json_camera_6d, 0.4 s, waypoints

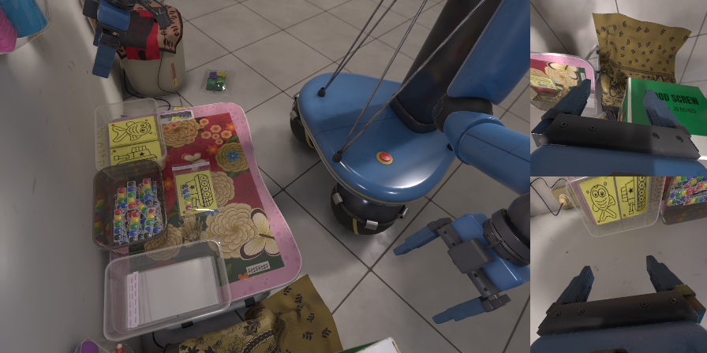R -343 -253 613, -54 60 59, 29 79 -53, 94. L 243 159 449, -45 61 65, 31 79 -53, 94. Camera 917, 8 -57 -82
{"right": {"position": [-0.343, -0.253, 0.613], "rotation": [0.787, 0.116, 0.606, 0.293, 0.794, -0.533], "gripper": 0.094}, "left": {"position": [0.243, 0.159, 0.449], "rotation": [0.837, 0.039, 0.547, 0.308, 0.791, -0.528], "gripper": 0.094}}

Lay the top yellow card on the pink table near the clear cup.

{"right": {"position": [-0.350, -0.198, 0.692], "rotation": [0.786, 0.117, 0.607, 0.293, 0.794, -0.533], "gripper": 0.094}, "left": {"position": [0.235, 0.215, 0.528], "rotation": [0.837, 0.039, 0.546, 0.309, 0.791, -0.528], "gripper": 0.094}}
